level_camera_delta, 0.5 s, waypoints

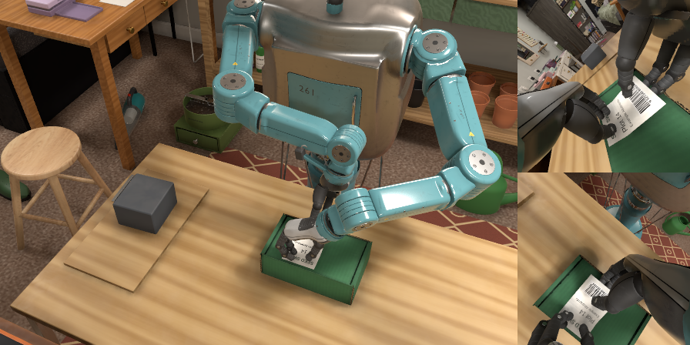R 101 913 799, -38 73 -56, 25 67 70, 19, tips 15 30 125, 21 66 125, 4 64 125. L 72 928 725, -1 100 0, 94 1 -33, 21, tips 16 -30 123, 21 -65 125, 4 -66 124. Base. Camera 1728, -2 68 73, 100 2 0

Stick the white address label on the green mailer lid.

R511500523501500500499t500500500i500498501m500500500 L502506499500500499505t499503501i500498501m500498501 B500500500
